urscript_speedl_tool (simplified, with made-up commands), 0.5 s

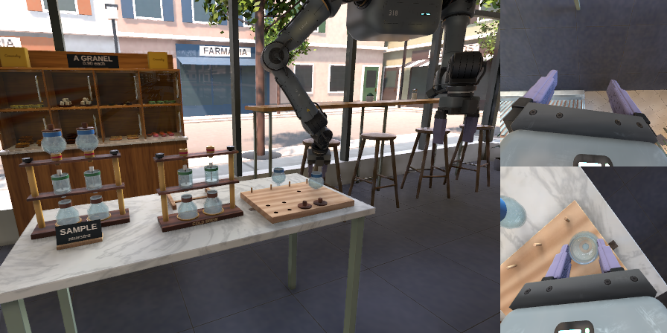R 292 365 1268, 3 91 42, 100 0 -7, 50. L 602 148 865, 0 100 0, 98 0 21, 94. Base. Camera 1181, 0 25 97, 100 2 0

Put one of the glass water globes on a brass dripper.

right: speedl(in_tool([0.036, -0.041, -0.100, 0.03, 0.00, -0.06]), a=5)
right: rq_move(139)
left: speedl(in_tool([0.000, 0.000, 0.000, 0.00, 0.00, 0.00]), a=5)
left: rq_move(0)
set_base([0.000, 0.000, 0.000])
